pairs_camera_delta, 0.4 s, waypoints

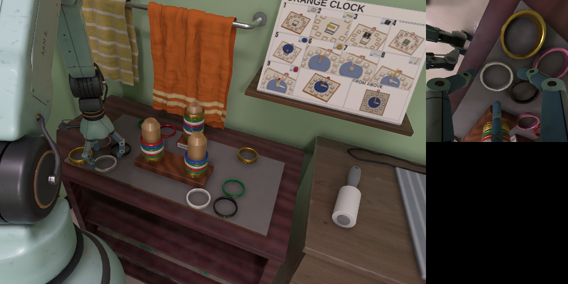R -357 40 866, -8 78 62, 32 -57 76, 81, tips 0 -49 146, 42 24 146, -42 24 147. Base. Camera 1411, 8 -78 -62

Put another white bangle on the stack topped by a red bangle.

position x=+0 y=+11 z=+9 rotation rx=+0.1 ry=+0.0 rz=+0.0 grip=+1 thumb thumb_x=+0 thumb_y=+0 thumb_z=+0 index index_x=-1 index_y=+0 index_z=+0 middle middle_x=+1 middle_y=+0 middle_z=+0
